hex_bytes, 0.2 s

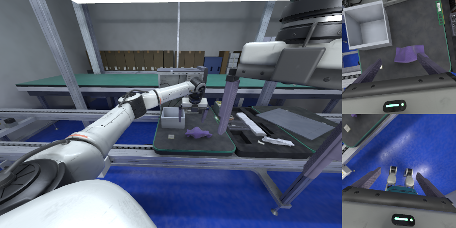R 166 154 164, 0 100 0, 68 0 -73, 128. L 127 376 613, 2 94 35, 100 0 -6, 128. Camera 502, 0 48 88, 100 0 0

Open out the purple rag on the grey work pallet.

8007FF80080080080000080B7DF8AF7D8793809500
